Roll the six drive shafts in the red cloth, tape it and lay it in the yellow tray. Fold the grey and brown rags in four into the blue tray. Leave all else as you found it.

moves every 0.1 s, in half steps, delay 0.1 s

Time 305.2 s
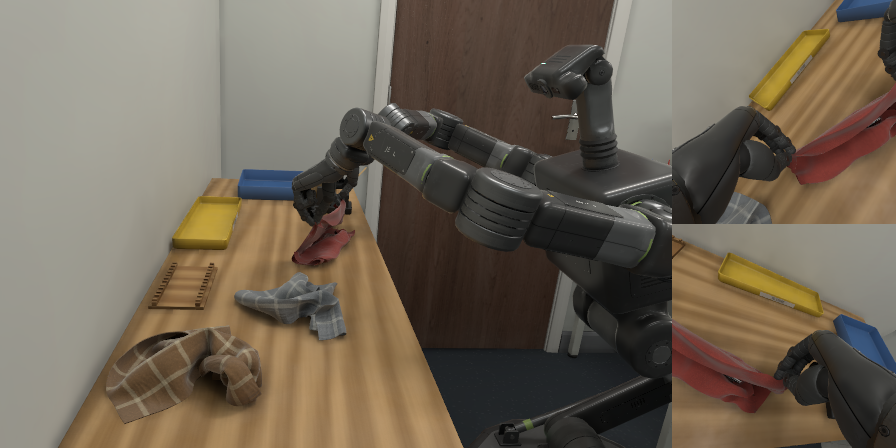C518 R507591557495599487404499528000t514558613i521547621m505546613r490540566l479540559e577553623 L495586508504599510592501461000t513455622i522448626m505449625r489457556l478458551e561553430

hold
hold
hold
hold
hold
hold
hold
hold
hold
Rt498434509
hold
hold
hold
hold
hold
hold
hold
hold
hold
hold
hold
hold
hold
hold
hold
hold
hold
Ri501549504
hold
hold
hold
hold
hold
hold
hold
hold
hold
hold
hold
hold
hold
hold
hold
hold
hold
hold
hold
hold
hold
Ri500550504
hold
hold
hold
hold
hold
hold
hold
hold
hold
hold
hold
hold
hold
hold
hold
Ri501549504
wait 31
Ri500550504
hold
hold
hold
R505498497 L505498497
R507500497 L509502496
R513502496 L513506494
R515504495 L518510493
R518504493 L521512494
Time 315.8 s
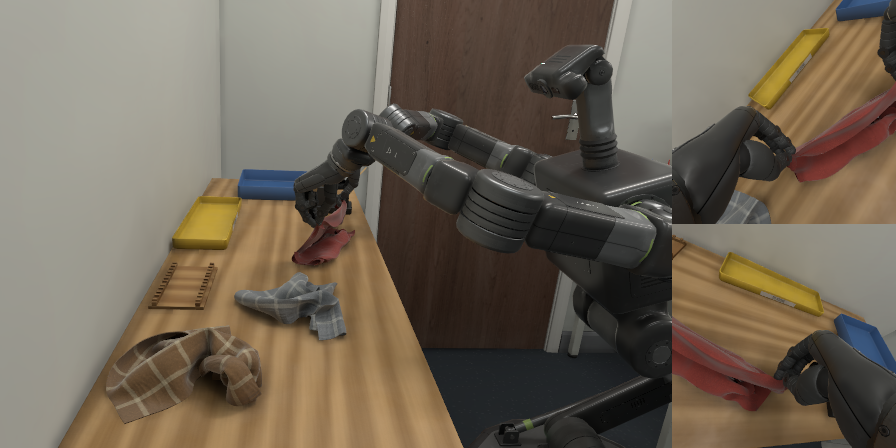C518 R509591556495599487404499528000t514558613i521548621m505546613r490540566l479540559e577554623 L496587507504599510592501461000t513455622i522448626m505449625r489457556l478458551e562554428

R520504493 L524514492
R520506493 L524514492
R518506493 L522514492
R515508495 L520514491
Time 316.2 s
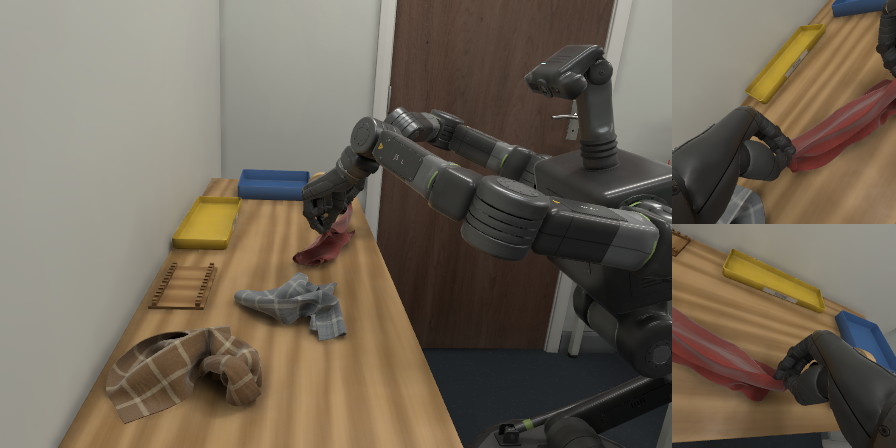C518 R512593555495599487404499528000t514558613i521548621m505546613r490540566l479540559e577554624 L500590506503599510592501461000t513455622i522448626m505449625r489457556l478458551e562555425

R515508495 L520514493
R515510495i501549504 L518512493
R515508495 L517512495e504502489
R515510495 L517514495e504502489
